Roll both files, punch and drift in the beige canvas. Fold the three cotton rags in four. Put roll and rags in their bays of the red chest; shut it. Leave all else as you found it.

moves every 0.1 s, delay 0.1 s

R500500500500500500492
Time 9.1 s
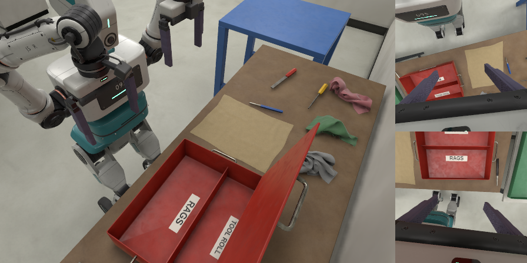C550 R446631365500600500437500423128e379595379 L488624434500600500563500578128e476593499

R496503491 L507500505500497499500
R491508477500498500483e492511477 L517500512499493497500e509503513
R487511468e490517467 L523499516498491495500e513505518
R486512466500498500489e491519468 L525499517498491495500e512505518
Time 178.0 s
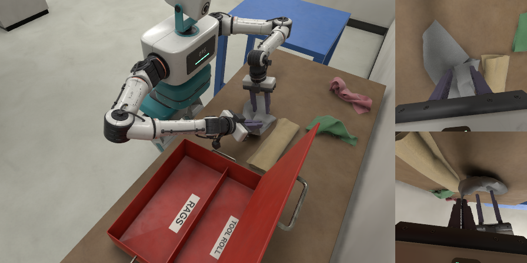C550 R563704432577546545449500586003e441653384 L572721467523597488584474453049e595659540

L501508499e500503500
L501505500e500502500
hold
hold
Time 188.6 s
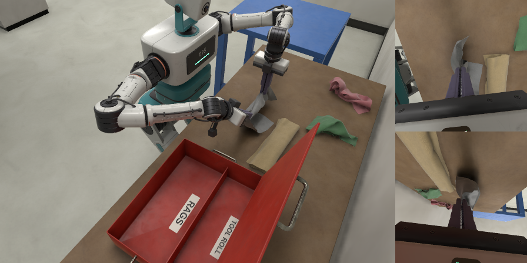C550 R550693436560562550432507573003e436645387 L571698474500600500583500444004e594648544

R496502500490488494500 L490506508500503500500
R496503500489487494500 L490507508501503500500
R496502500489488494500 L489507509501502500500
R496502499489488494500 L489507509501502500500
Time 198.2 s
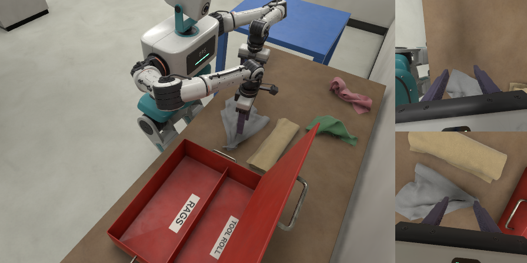C550 R547706434501600499460499408070e481632398 L561708507501600500592499460070e595654572

R526499526
R522499522500498500500
R516499517
R509500509501499500500
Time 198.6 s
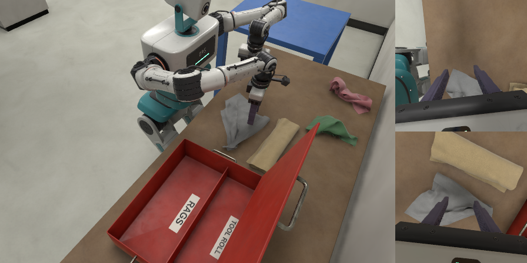C550 R558705445500600499463499407070e494632407 L561708507501600500592499460070e595653572

R503500502
hold
hold
R499506504500506500505 L495505498500497500500
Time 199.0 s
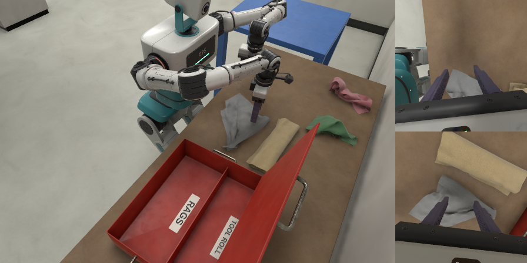C550 R560705447500600500464500407070e496632409 L561708507501600500592499460070e595653572

R499512507500513500510 L490511495500493500500
R498516509500515500500 L488514493500493500500
R498518511500515500507e505500505 L486516492500493501500
R498520512500514500500 L486517493500493500500
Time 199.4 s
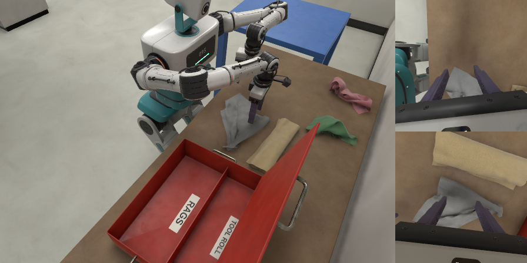C550 R560710450500600500450500414080e497633409 L557712505501600500595499468070e596654569

R498519511500514500505 L487516493500493500500
R498517508500515500500 L490515495500493500500
R499516505500514500500 L493514496500494500500
R500514503500508500500 L496513498500496501500
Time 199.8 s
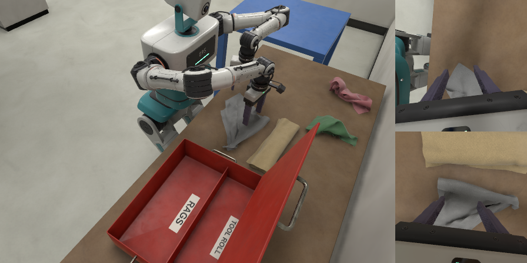C550 R559718454500600500431500427090e500634411 L552720502501600501598499478070e596657562

R500512500 L499512500
R500511500 L501511500499500500500
R500510500 L500510500
R500508500 L500508500
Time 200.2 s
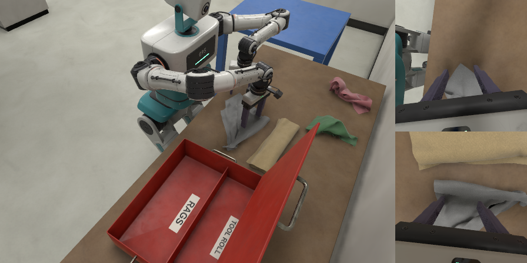C550 R559724455500600500426499432090e502636412 L551725502500600500598500482070e597660561

R500505499 L500505500
R502503498 L500503500
R504501496 L500501500500500500488
R507500493e500499501
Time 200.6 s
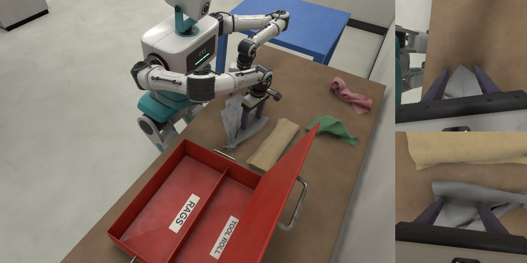C550 R559726455500600500426500432090e502638411 L551728502500600500598500482069e597661561

R510500490 L500500500500500500476e500495501
R512500488 Le500497500
R513500487 L500501500500500500490
R514500486 L500501500500500500490
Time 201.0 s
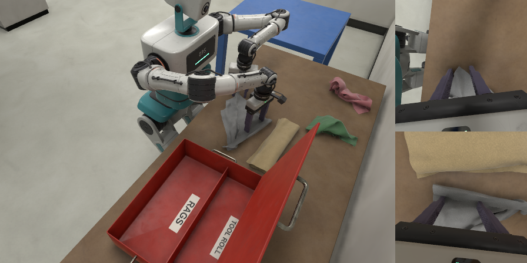C550 R563726451499600500426500432090e503638412 L551728502500600500598500482046e597660561

R514500486 L500500500500500500490
R514500488500500499500 L500500500500500500490
R512500489 L500500500500500500490
R509500491 L500500500500500500490
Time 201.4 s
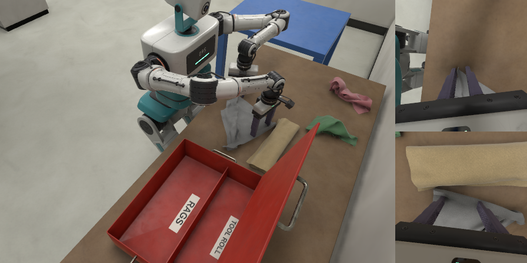C550 R570726445500600500426500432090e504641412 L551728502500600500598500482026e597660561

R506500494 L500500500500500500490
R504498496 L500500500500500500492
R502495498 L500500500500500500494
R501492499
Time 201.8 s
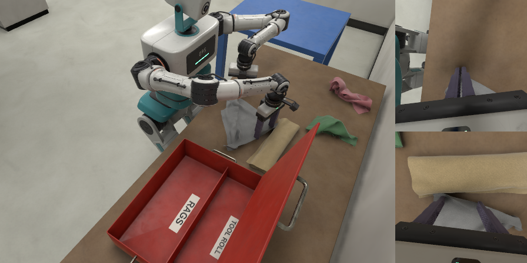C550 R572726442500600500427500432090e505642412 L551728502500600500598500482005e597660561

R501490500500499500496 L500499500500500500495
R501489501500494500500
R500489502500489500493
R500489503500486500500 L500499500
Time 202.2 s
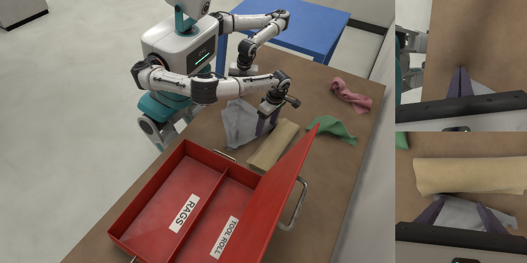C550 R573722442500600500429500429086e505641412 L551727502500600500598500482002e597660561

R500489504500485500497e500493504
R501488506500486500500e500493505 L500497500
R500488507500486500496 L500495501
R500488507500486500500 L501494501
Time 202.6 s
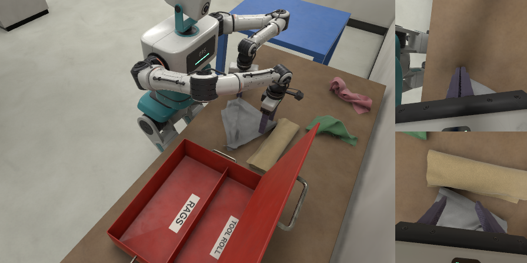C550 R573717444500600500446500416080e505639414 L551727502500600500598500482002e597660561

R500489506500486500497 L501494501
R500490506500486500500 L501495501
R500491506500486500497 L501496501
R501492505500486500500
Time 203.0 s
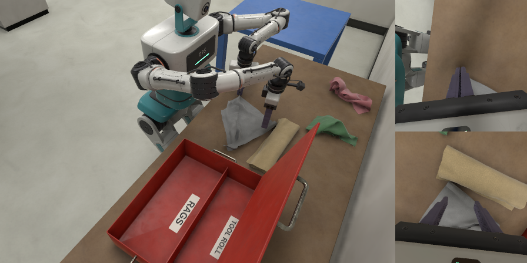C550 R573712446500600500466500406073e505638414 L551724502500600500598500482002e597659562

R500494504500487500500 L500499500
R500497502500492500500
hold
hold
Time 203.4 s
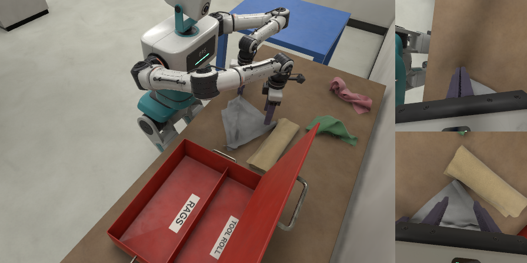C550 R573709448500600500483500401070e505638415 L552724502500600500598500482002e597659562

hold
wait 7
R500500500500499500496
R501501502500494500500 L501498503500501500500
R502501504500489500492 L503495505
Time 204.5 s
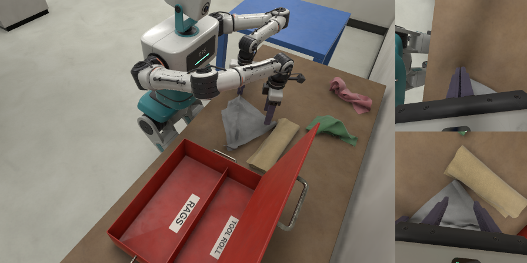C550 R573709448500600500485500401069e505638415 L551724502500600500598500482002e597659562

R503501505500486500500e505500505 L504494507500501500500
R504501505499486500497 L504493508500502500500
R504501506499487500500 L505492509
R504501507500487500496 L506492510501502500500
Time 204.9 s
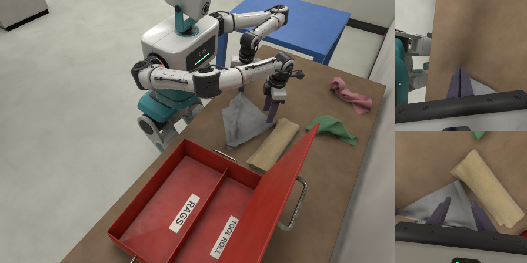C550 R575710450500600500506500400059e507638417 L553721506500600500598500479002e596658566

R505501506500486500500 L506492510
R505501507500486500496 L505491509500501500500
R504501507500487500500 L505491509500502500500
R504501506500487500497 L505492509
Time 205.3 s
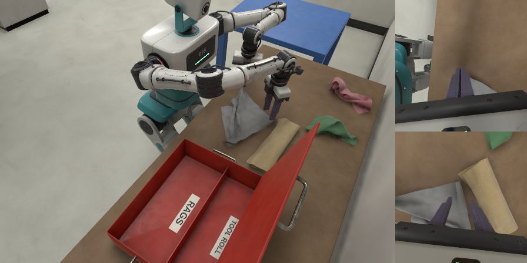C550 R577710453500600500526500404051e510640419 L556717510500600500597500477002e595656572

R504501506500487500500 L505493509
R503501505500487500496 L504493508500501500500
R503501504500486500500e501500503 L503494506500502500500
R502501503500487500500 L503496505501502500500
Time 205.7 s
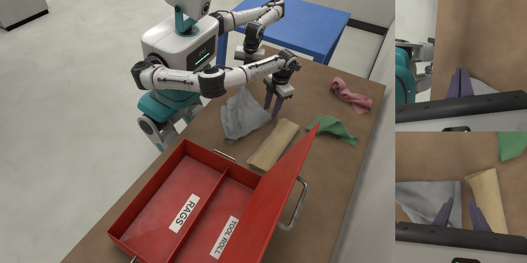C550 R578710456500600500546500411044e511642421 L558713513500600500597500475002e594656578

R501500502500493500500
hold
hold
hold
hold
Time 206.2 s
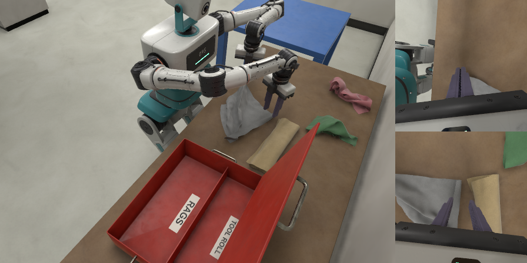C550 R579711456500600500554500416044e512642422 L558713514501600501597500474002e594655579

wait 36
R504504504500498500497
R507508509500497500496
R508510512500497500500
R509510514500496499500
